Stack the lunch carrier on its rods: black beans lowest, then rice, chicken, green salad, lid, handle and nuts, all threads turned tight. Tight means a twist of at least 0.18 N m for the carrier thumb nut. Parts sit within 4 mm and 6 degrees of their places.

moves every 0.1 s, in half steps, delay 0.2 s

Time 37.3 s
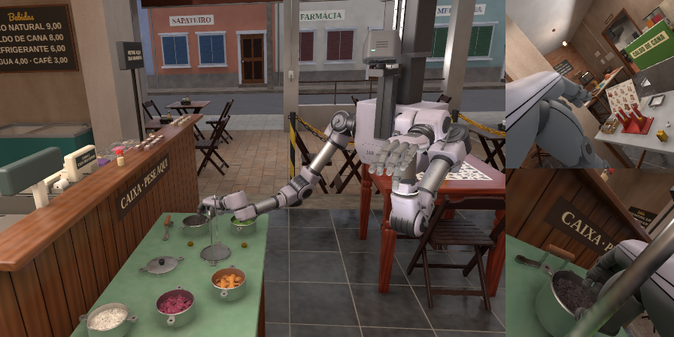C518 R439684627460587527427452549027t515526624i522568625m505568625r487568621l467568609e552654635 L578577451459582461563557553096t515512623i526395624m505394625r484394622l460398603e616629499

R500500502
hold
hold
R498500502
hold
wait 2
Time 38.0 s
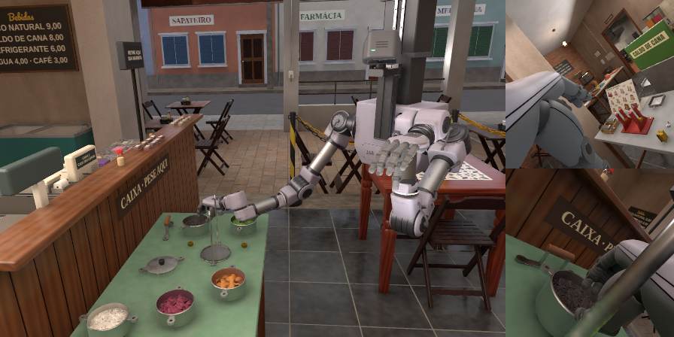C518 R439684627460587527427452549027t515526624i522568625m505568625r487568621l467568609e552654635 L578577451459582461563557553096t515512623i526395624m505394625r484394622l460398603e616629499

R502516498
R502530498
R502534500
R500534500
R500530500
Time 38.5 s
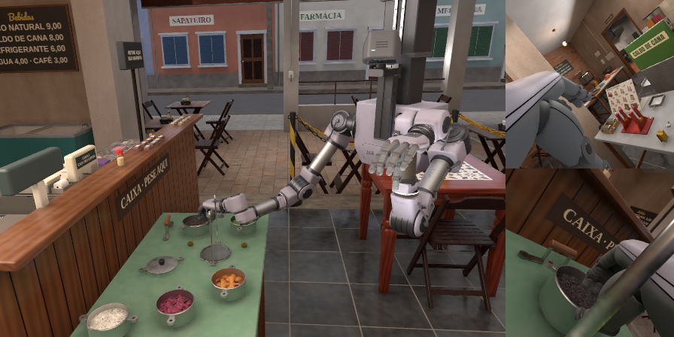C518 R439689627460587527427452549027t515526624i522568625m505568625r487568621l467568609e552654634 L578577451459582460563557553096t515512623i526395624m505394625r484394622l460398603e616629499

R500524500
R500514498
hold
R500500500
hold
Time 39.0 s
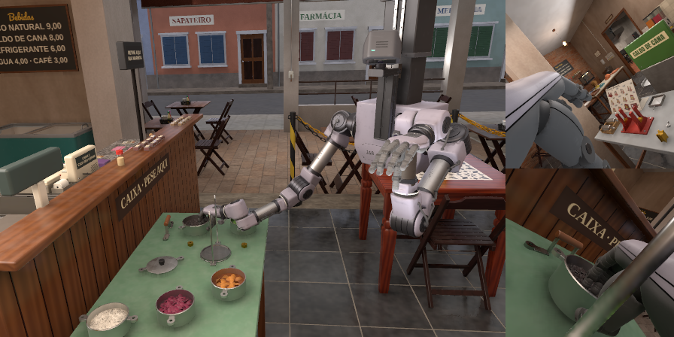C518 R439694627460587527427452549027t515526624i522568625m505568625r487568621l467568609e552654633 L578577451459582461563557553096t515512623i526395624m505394625r484394622l460398603e616629499

Rt500501500i500499500m500499500r500499500l500498500
Rt500504500i500496500m500495500r500496500l501495500
Rl501495500
Rt500504500i500496500m500495500r500496500l501495500
Rt500503500i500496500m500495500r500496500l501495500
Rt500503500i500496500m500495500r500496500l501494500
Rt500503500i500496500m500495500r500496500l501494500
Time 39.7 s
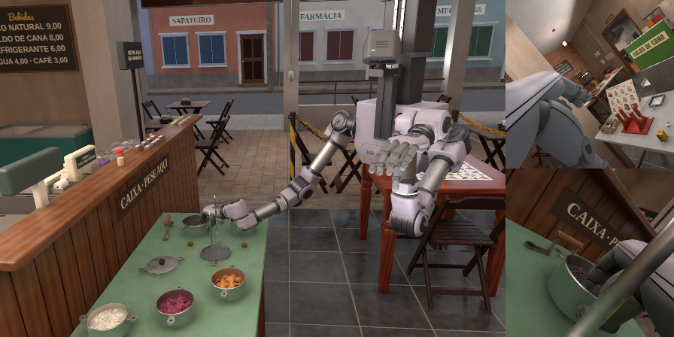C518 R439694627460588527427452549018t515530624i522563625m505562625r488563621l469562610e552654633 L578577451459582461563557553096t515512623i526395624m505394625r484394622l460398603e616629499

Rt500503500i500496500m500495500r500496500l501494500
Rt500503500i500496500m500495500r500501500l501494500
Rt500504500i500496500m500495500
Rt500504500i500495500m500495500
Rt500504500i500495500m500499500
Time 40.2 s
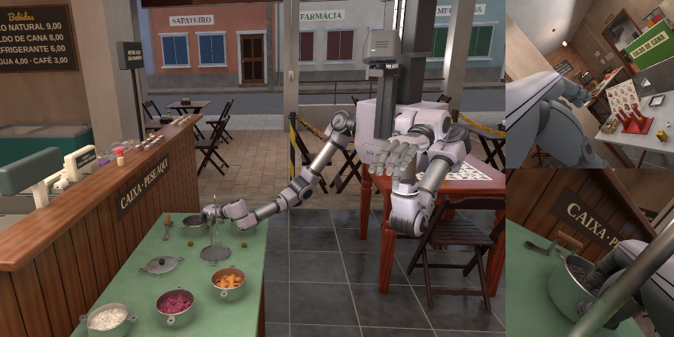C518 R439694627460587527427452549007t515534624i521558625m505555625r488560622l470554610e552654633 L578577451459582461563557553096t515512623i526395624m505394625r484394622l460398603e616629499

Rt500504500i500495500
Rt501500500i500499499m500498499
Rt502512495i499492496m500494497r500498500l501496500
Rt503525489i499485493m500490496r500497499
R500496500t504533482i498481491m500489494r500495498
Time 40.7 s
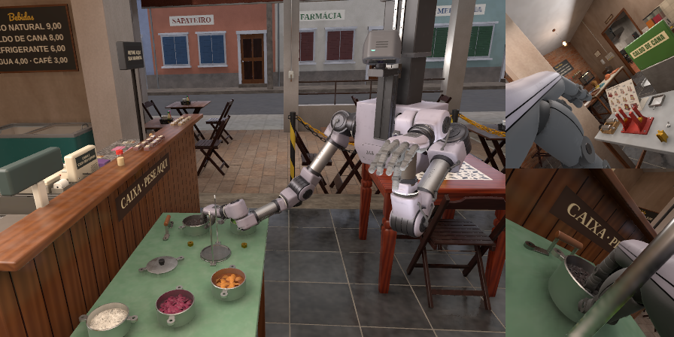C518 R439694627460588527427452549001t515538624i521554626m505553626r488562622l471552610e552654633 L578577451459582461563557553096t515512623i526395624m505394625r484394622l460398603e616629499

R500474500t504531483
R500444498m500489494
R502416496t505530484i498481491
R503396492502496502500i498480490
R509390487502492502500
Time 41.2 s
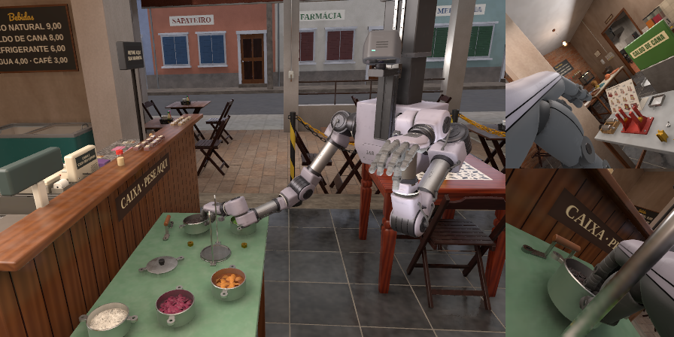C518 R440687627460588526427452549000t515541623i521553625m505552625r488560621l472548610e552654635 L578577451459582461563557553096t515512623i526395624m505394625r484394622l460398603e616629499

R516392480502488502500
R521398473502484500500
R524400467500482500500
R526400465500480502500
R528402463500478502500
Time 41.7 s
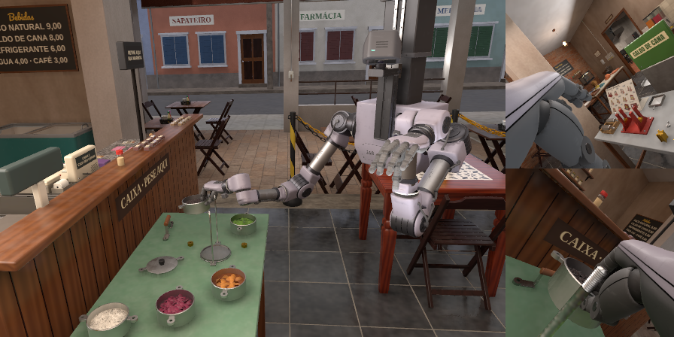C518 R444658621458588522422452540000t515541623i521553625m505552625r488560621l472548610e551653639 L578577451459582461563557553096t515512623i526395624m505394625r484394622l460398603e616629499

R530404462500478502500
R532406460502478502500
R537412453502474502500
R542424447500470500500
R546450442500466500500
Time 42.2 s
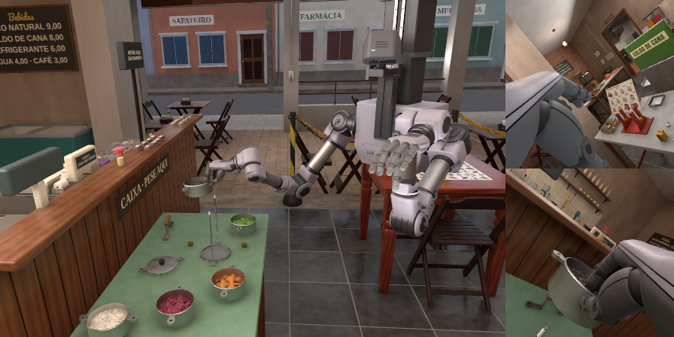C518 R451635611454588514416452525000t515541623i521553625m505552625r488560621l472548610e549652636 L578577451459582461563557553096t515512623i526395624m505394625r484394622l460398603e616629499

R548476440500462502500
R549504440500462502500
R548526440500464500500
R542552445498468500500
R531568458498476500500
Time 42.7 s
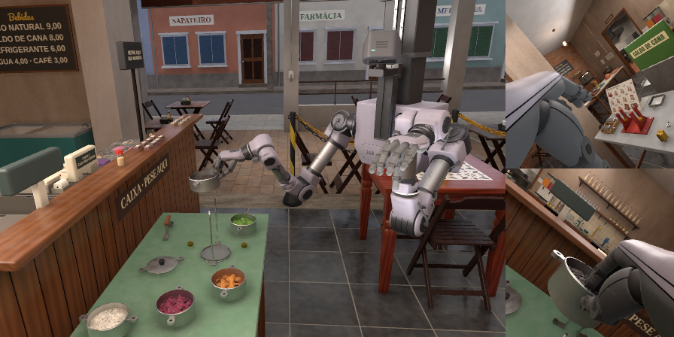C518 R465625593452588497413452493000t515541623i521553625m505552625r488560621l472548610e555656628 L578577451459582461563557554096t515512623i526395624m505394625r484394622l460398603e616629499

R520566478498486500500t504529485m500488494
R507548493
R500524498500498502500
R498506500
hold
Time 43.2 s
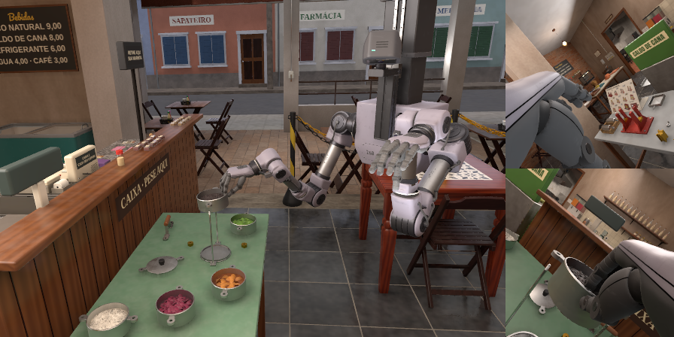C518 R471640585454588490414452480000t515541623i521553625m505551626r488560621l472548610e566661631 L578577451459582461563557554096t515512623i526395624m505394625r484394622l460398603e616629499

hold
R500498500498500502500
hold
R500500500499500506500
R498506500499498510500
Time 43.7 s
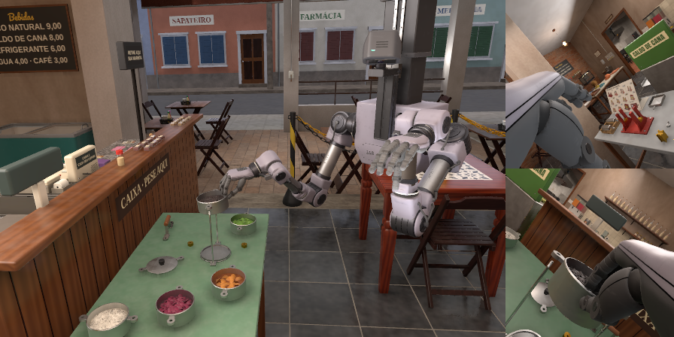C518 R471641585453588489415452480000t515541623i521553625m505551626r488560621l472548610e566661631 L578577451459582461563557553096t515512623i526395624m505394625r484394622l460398603e616629499

R500510502500496514500
R500510502498496514500
R500506502497496510500
hold
R498498500500500504500
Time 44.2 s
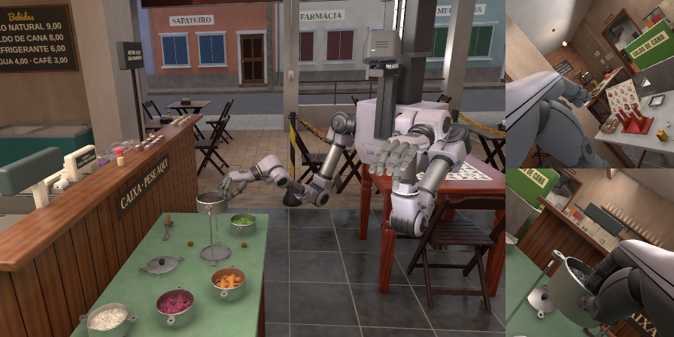C518 R471643585447584487419445479000t515541623i521553625m505551626r488560621l472548610e570663635 L578577451459582461563557554096t515512623i526395624m505394625r484394622l460398603e616629499

hold
hold
R502500500
R502502500500500500500
R500506500
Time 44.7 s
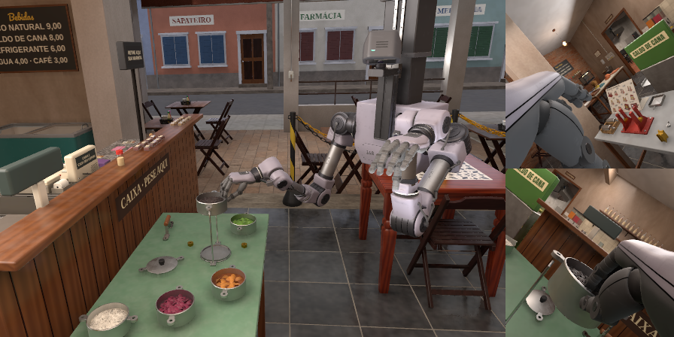C518 R471643585445582487420444478000t515541623i521553625m505551626r488560621l472548610e572663636 L578577451459582461563557553096t515512623i526395624m505394625r484394622l460398603e616629499

R498506498500500500500
R500508500
R500508500
R500508500
R500508500
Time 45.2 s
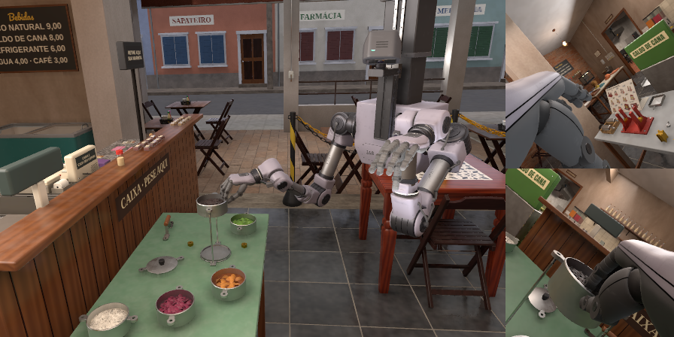C518 R471646585446583487420445478000t515541623i521553625m505551626r488560621l472548610e572663636 L578577451459582461563557553096t515512623i526395624m505394625r484394622l460398603e616629499

R500506500
hold
hold
hold
hold
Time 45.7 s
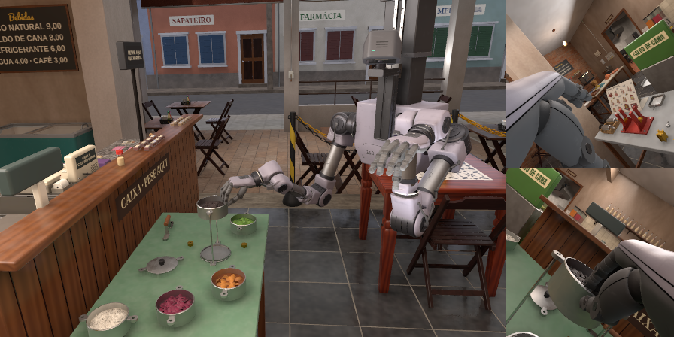C518 R471648585446583487420445478000t515541623i521553625m505551626r488560621l472548610e573664637 L578577451459582461563557553096t515512623i526395624m505394625r484394622l460398603e616629499

hold
R498494500t504528486m500488493
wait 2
R500498498
hold
R500498500
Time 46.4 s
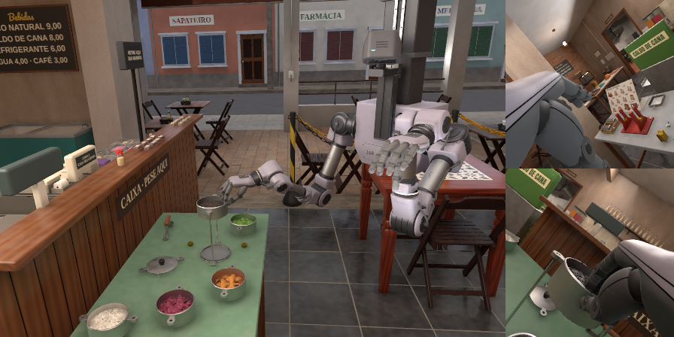C518 R471648585446583487420445478000t515541623i521553625m505551626r488560621l472548610e573664636 L578577451459582461563557553096t515512623i526395624m505394625r484394622l460398603e616629499

R500498502
R500500502500500504500
R500508502
R500514500
R500508500
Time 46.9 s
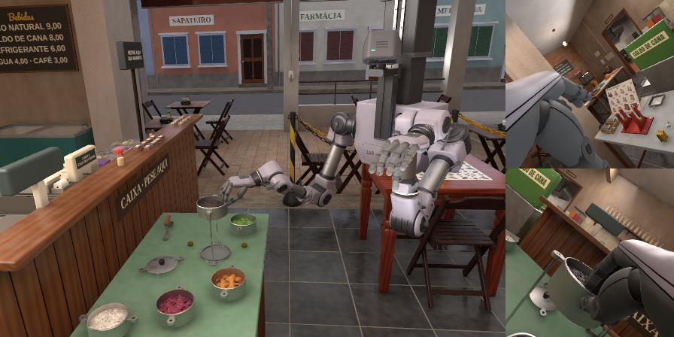C518 R471648585445583487420444478000t515541623i521553625m505551626r488559621l472548610e573664637 L578577451459582461563557553096t515512623i526395624m505394625r484394622l460398603e616629499

hold
hold
R500524500
R500554500
R500578500500500500500
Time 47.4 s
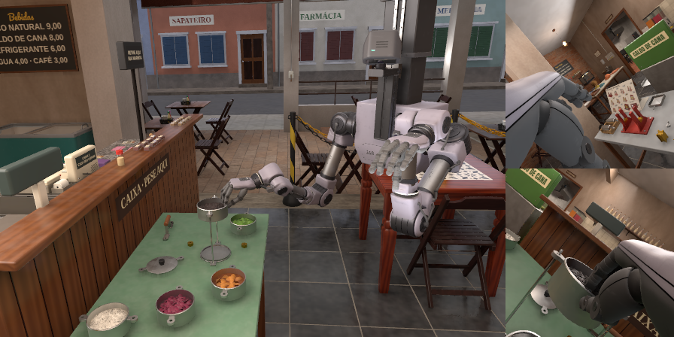C518 R471652585445583487420444478000t515541623i521553625m505551626r488559621l472548610e576664638 L578577451459582461563557553096t515512623i526395624m505394625r484394622l460398603e616629499

R500590500
R500598500500500500500
R500598500
R500588502500500500500
R500576502
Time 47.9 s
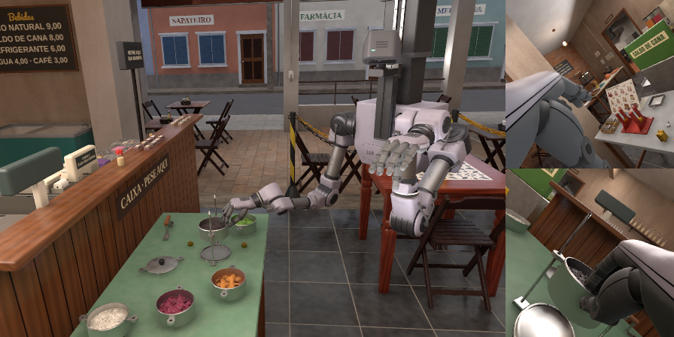C518 R471678585446584488419445478000t515541623i521553625m505551626r488559621l472548610e583666641 L578577451459582461563557554096t515512623i526395624m505394625r484394622l460398603e616629499

R498556500
R498532500
R498518500
R500514500
R500506500
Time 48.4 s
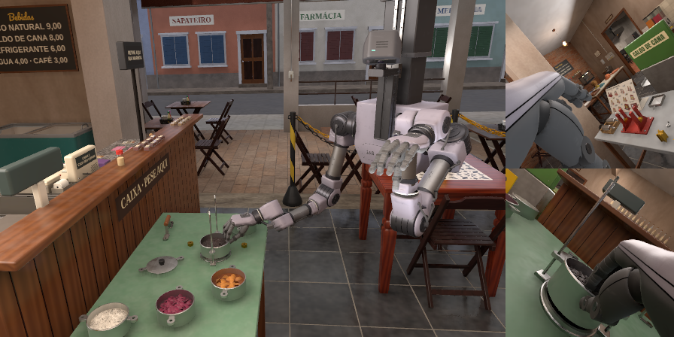C518 R471692585447584488419446478000t515541623i521553625m505551626r488559621l472548610e584666641 L578577451459582461563557553096t515512623i526395624m505394625r484394622l460398603e616629499

R500500500498500500500
hold
Ri498479490m500487492
R500502500502500500500t503521491i499484493m500490494r500498499
Rt501507497i500495498m500497498r500499500
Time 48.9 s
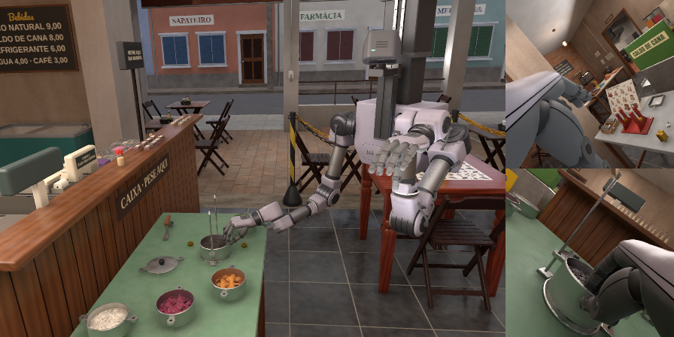C518 R471693585447584487419446478000t515541623i521553625m505551626r488559621l472548610e584666641 L578577451459582461563557553096t515512623i526395624m505394625r484394622l460398603e616629499

R500502502500498500500t500499500i500501500m500501500r500501500
Rl500501500
Rt500499500r500501500l500502500
Ri500500499m500500499r500501500
Rt500497500i500502499m500502499r500503500l499504500
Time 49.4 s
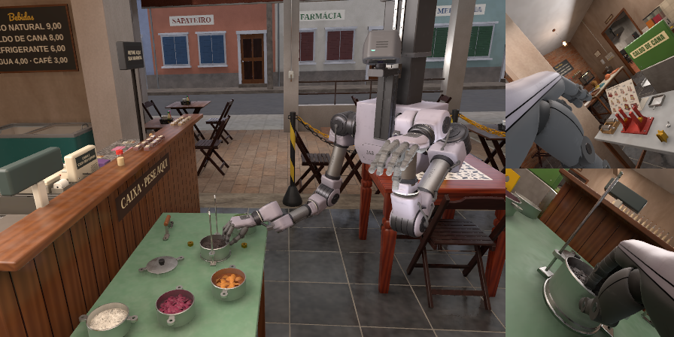C518 R471693585448584487419446477000t515539623i521556626m505553626r488561621l472549610e584666641 L578577451459582461563557553096t515512623i526395624m505394625r484394622l460398603e616629499

R500500500t500492501i501506500m500509500r499507500l498508500
R500494500t500486501i501511500m500515500r499510500l498512500
R500474498500502500500i501510500r499510500l497513500
R500452498t500494501m500506500l498508500
R497428492500500500500r500502501l498507500
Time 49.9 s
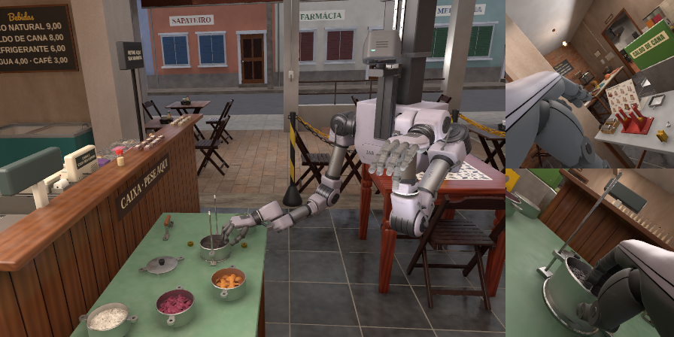C518 R471692586448584488419446477020t515529624i522564625m505565625r487569621l469559609e584666641 L578577451459582461563557553096t515512623i526395624m505394625r484394622l460398603e616629499

R495412489500496500500r500499501l499505500
R494404479500494500500r500498500
R490404469500492498500r500497500
R487410457500488498500r500497500
R484414449502486498500r500497500
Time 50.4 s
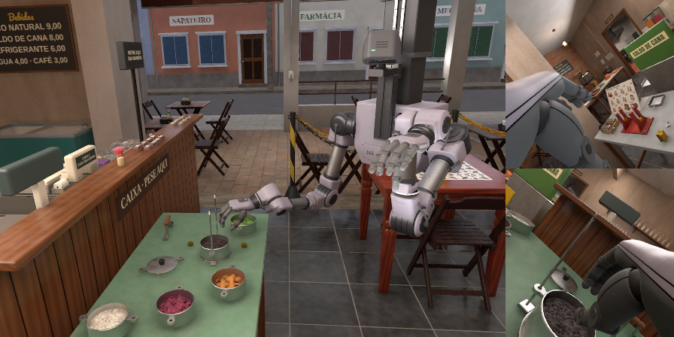C518 R469668581449584485419446475027t515526625i522568625m505568625r487572622l467569609e578665636 L578577451459582461563557553096t515512623i526395624m505394625r484394622l460398603e616629499

R481416444502484498500r500497500
R481422442500484498500
R481422442500484498500r500499500
R482428446500486498500
R487444457500488498500
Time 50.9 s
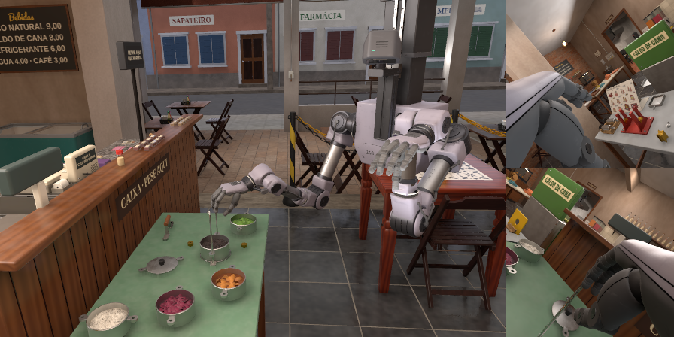C518 R465648567452585479423448464027t515526625i522568625m505568625r487568622l467569609e568661624 L578577451459582460563557553096t515512623i526395624m505394625r484394622l460398603e616629499

R493462473500492500500
R497482488500496500500
hold
hold
hold
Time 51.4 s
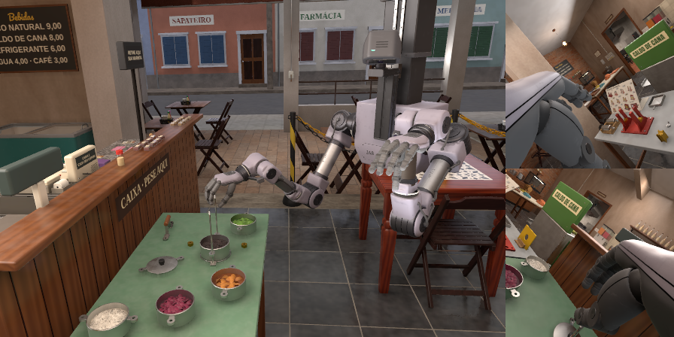C518 R462636559455586476425449457027t515526625i522568625m505568625r487568622l467569609e559655613 L578577451459582461563557553096t515512623i526395624m505394625r484394622l460398603e616629499

hold
hold
R500502500
hold
R500502500
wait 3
B506500500
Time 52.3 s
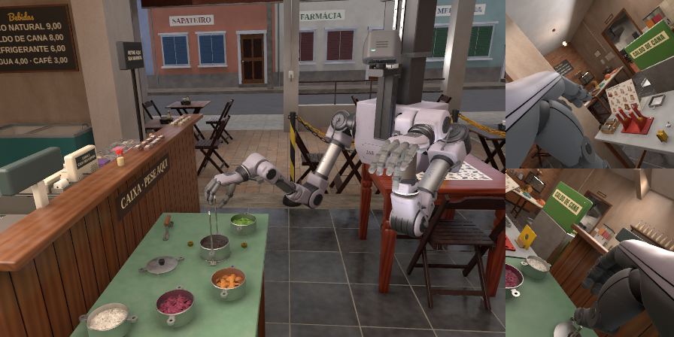C518 R462637559455586476425449458027t515526625i522568625m505568625r487568622l467569609e559655614 L578577451459582461563557553096t515512623i526395624m505394625r484394622l460398603e616629499

B517499500
B529499500
B539499500
B548499500
B556499500
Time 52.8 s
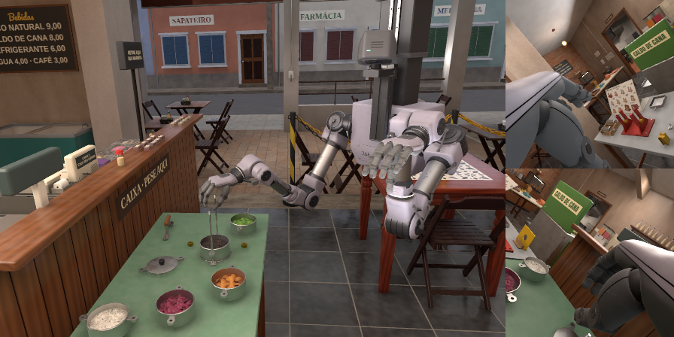C518 R455637554455586476425449458027t515526625i522568625m505568625r487568622l467569609e554655610 L571577446459582461563557553096t515512623i526395624m505394625r484394622l460398603e611629495

B561499499
B563499499
B564499500
B562499500
B559499500
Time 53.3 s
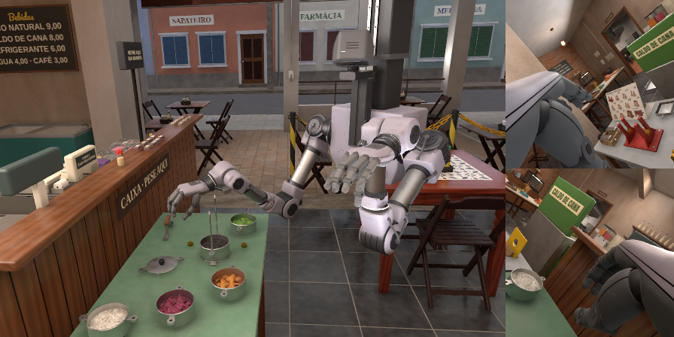C518 R427637531455586476425449458027t515526625i522568625m505568625r487568622l467569609e524655586 L543577424459582461563557553096t515512623i526395624m505394625r484394622l460398603e581629471

B553499500
B544499500
B534499500
B525499500
B513500500
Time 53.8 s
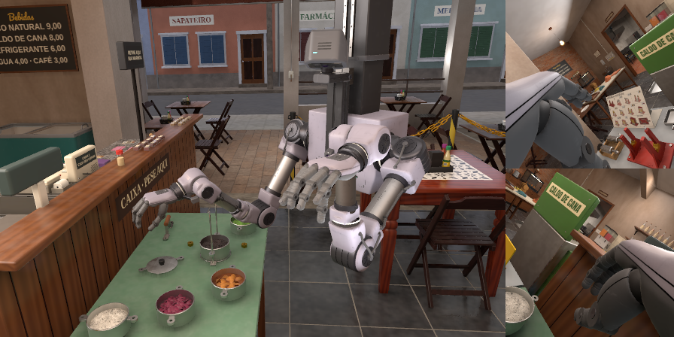C518 R407637515455586476425449458027t515526625i522568625m505568625r487568622l467569609e505655571 L522576408459582461563557553096t515512623i526395624m505394625r484394622l460398603e562629456

hold
hold
hold
hold
hold
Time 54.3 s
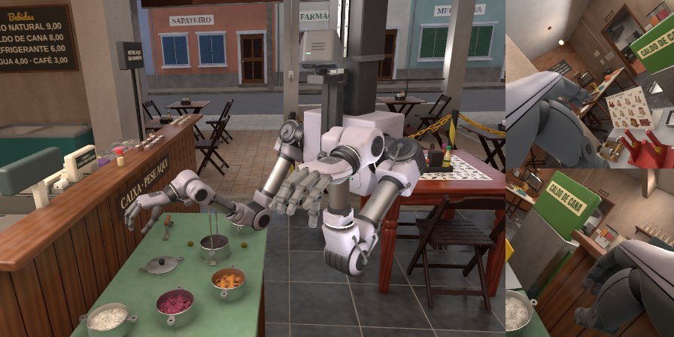C518 R403637513455586476425449458027t515526625i522568625m505568625r487568622l467569609e500655567 L519577405459582461563557553096t515512623i526395624m505394625r484394622l460398603e557629452

hold
hold
R494518485500496500500
R490538465500490498500
R486556445500484498500
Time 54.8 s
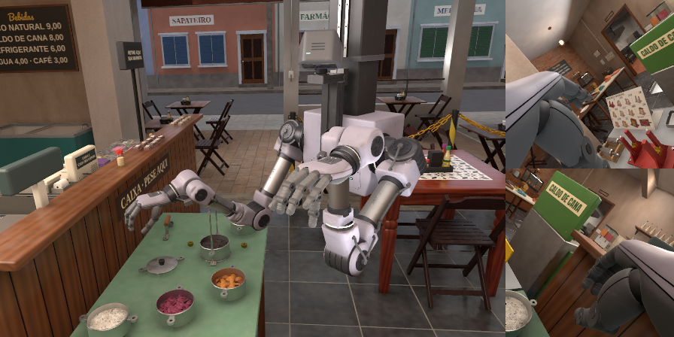C518 R403637512455586475426449457027t515526625i522568625m505568625r487568622l467569609e500655567 L519577405459582461563557553096t515512623i526395624m505394625r484394622l460398603e557629452

R483566436502482498500
R480574432502482498500
R481578436500482498500
R483586444500484498500
R487588455500486500500
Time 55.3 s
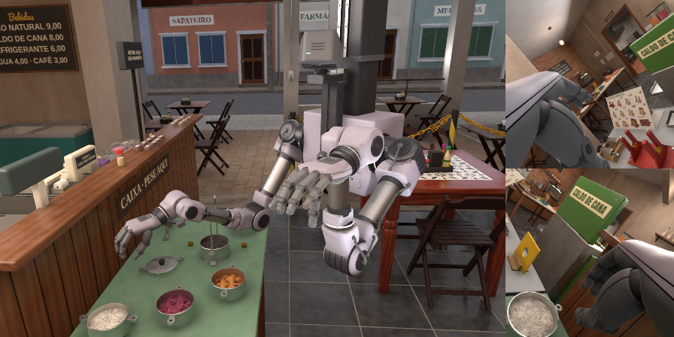C518 R398657494462587469433451445027t515526625i522568625m505568625r487568622l467569609e499652560 L519577405459582460563557553096t515512623i526395624m505394625r484394622l460398603e557629452

R492594467500490500500
R496592478500494500500
R497576490
R498550496
R500524500
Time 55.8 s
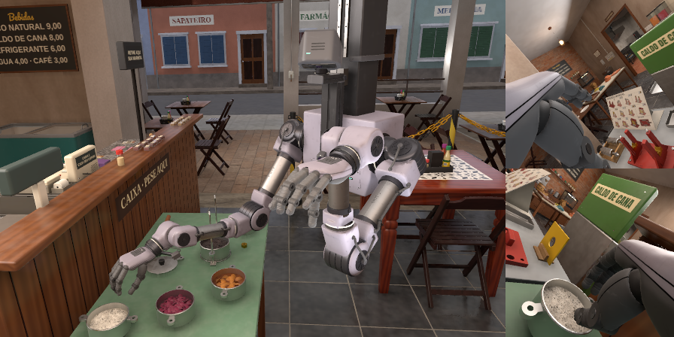C518 R396681486465588466437452439027t515526625i522568625m505568625r487568622l467569609e497650557 L519577405459582461563557553096t515512623i526395624m505394625r484394622l460398603e557629452

hold
hold
hold
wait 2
R500516500
R500530500
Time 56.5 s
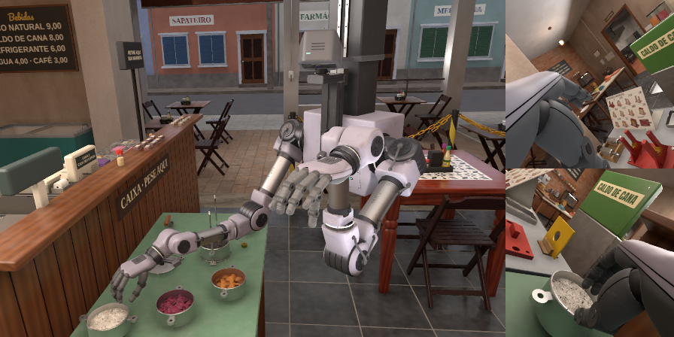C518 R396684486465587466437452439027t515526625i522568625m505568625r487568622l467569609e497650557 L519577405459582461563557553096t515512623i526395624m505394625r484394622l460398603e557629452

R500534500
R500532500
R500530500
R500526500
R500514500
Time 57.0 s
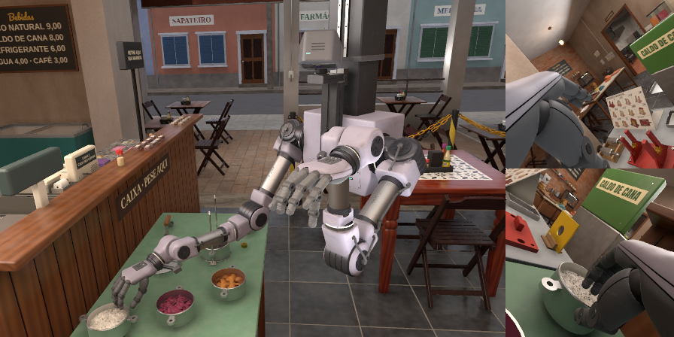C518 R396691486465587466437452439027t515526625i522568625m505568625r487568622l467569609e497649556 L519577405459582461563557553096t515512623i526395624m505394625r484394622l460398603e557629452

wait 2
R500500500
hold
Rt500505500i500498501m500496500r500496500l501496500
Rt500506500i500496501m500495500r500495500l501495500
Rt500506500i500495500m500495500r500495500l501495500
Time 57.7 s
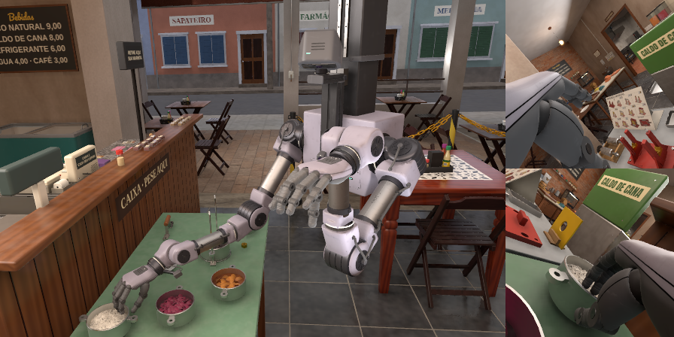C518 R396694486465587466437452439026t515527625i522568625m505567626r487567622l468568610e496649556 L519577405459582461563557553096t515512623i526395624m505394625r484394622l460398603e557629452

Rt500506500i499493500m500494500r500495500l501494500
Rt500505500i499493500m500495500r500495500l501494500
Rt500505500i499494500m500494500r500495500l501494500
Rt500506500i499493500m500494500r500495500l501494500
Rt500501500i499493500m500494500r500495500l501494500
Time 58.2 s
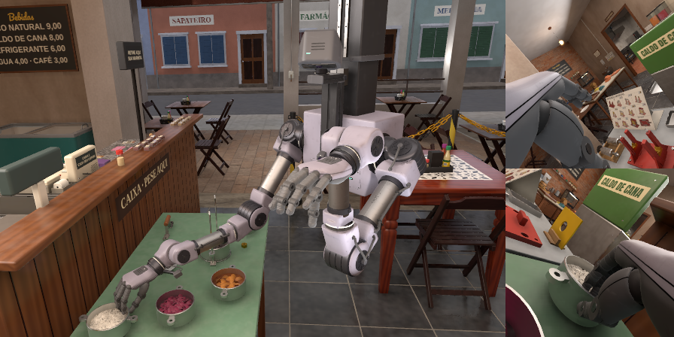C518 R396694486465587466437452439009t515535625i522559626m505559626r488559622l469560610e496649556 L519577405459582461563557553096t515512623i526395624m505394625r484394622l460398603e557629452

Rt500500499i499494499m500494499r500499500l501495500
Rt501515494i499492496m500497498r500497499l501495500
Rt503527489i499488494m500496497r500496498
Rt503529488r500495498
R500484500t503525489i499488495m500495497
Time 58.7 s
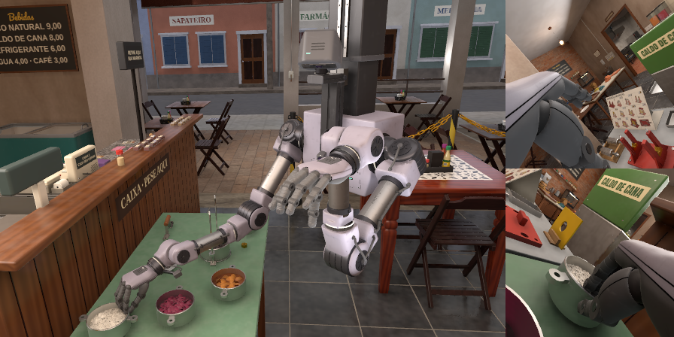C518 R396694486465588467437452439000t515537624i521553625m505552625r488556622l471552610e496649556 L519577405459582461563557553096t515512623i526395624m505394625r484394622l460398603e557629452

R498460500t503524490
R498432502498502500500i499486494
R497406506498504500500t503525489m500494497r500494498
R496394515500508502500t504528486i499483492m500493496
R493392527500514502500t504531484i498481491m500492495r501493497
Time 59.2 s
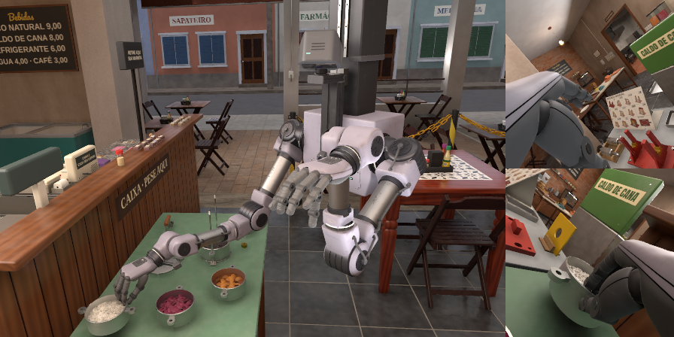C518 R396681487465588467436452440000t515540624i521554626m505553625r488556622l471550610e498651557 L519577405459582461563557553096t515512623i526395624m505394625r484394622l460398603e557629452

R491402541498520500500t505533483
R488408554498526500500r501493497
R485414562500530502500
R485416566500532502500
R486418568500534502500
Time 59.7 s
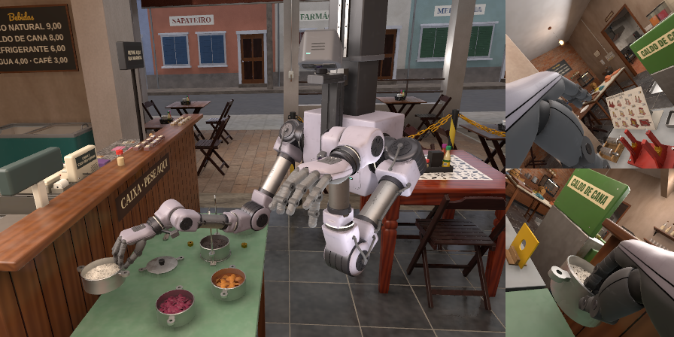C518 R393655499459588475425452454000t515540624i521554625m505552624r488556622l471550610e497651560 L519577405459582461563557553096t515512623i526395624m505394625r484394622l460398603e557629452

R484418568500536502500
R484420568500534502500
R484420568500534502500
R484418568502534500500
R483422566502534500500
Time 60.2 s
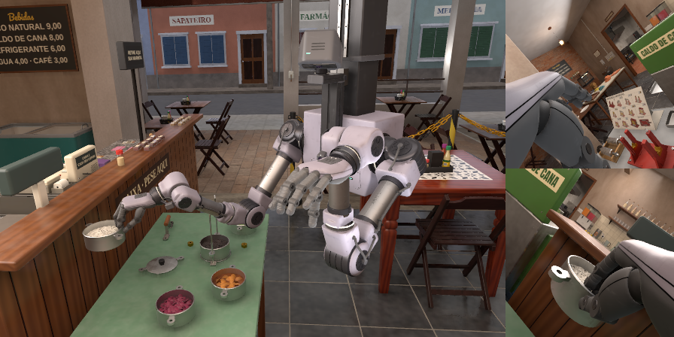C518 R390634519453588488415452481000t515540624i521554625m505552624r489555622l471550610e492648562 L519577405459582461563557553096t515512623i526395624m505394625r484394622l460398603e557629452

R484432556500530502500
R489448542500522502500
R495470525502512502500
R497486510
Rt504531484i498480491m500492496
